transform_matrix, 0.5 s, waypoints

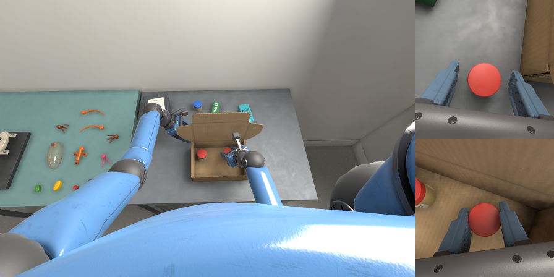R 417 -163 40, 53 21 -82, 37 -93 0, 41. L 549 -5 38, -8 -57 -82, -99 14 0, 72. Base. Camera 92 -11 892, 43 -8 -90, -18 -98 0
right matrix: 0.760 0.370 0.534 0.417 0.303 -0.929 0.214 -0.163 0.575 -0.001 -0.818 0.040; gripper: 0.041
left matrix: -0.116 -0.990 -0.085 0.549 -0.808 0.144 -0.571 -0.005 0.577 0.002 -0.816 0.038; gripper: 0.072
base: 0.000 0.000 0.000

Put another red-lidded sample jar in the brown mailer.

right matrix: 0.760 0.371 0.534 0.417 0.303 -0.929 0.213 -0.162 0.575 0.000 -0.818 0.040; gripper: 0.056
left matrix: -0.116 -0.990 -0.085 0.549 -0.809 0.143 -0.571 -0.005 0.577 0.002 -0.817 0.038; gripper: 0.036
